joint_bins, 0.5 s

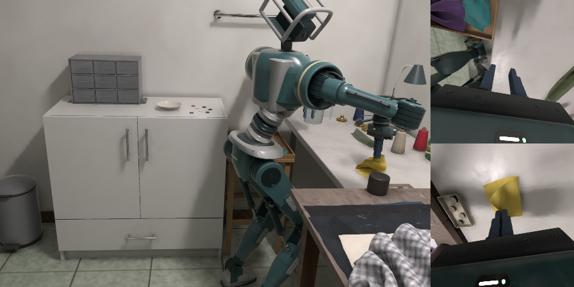R joints 74 67 -88 130 75 -91 -103, 327 -276 841, -4 -13 -99, 23 97 -13, 2. L joints 82 65 -92 130 -96 82 -42, 335 221 862, -2 -7 -100, 95 -30 0, 30. Torso joints 348. Base. Camera -842 -1400 1416, 36 87 -35, 93 -37 4

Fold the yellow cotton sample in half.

133 106 133 128 135 116 143 4 128 128 128 128 128 128 128 69 128 128 128 128
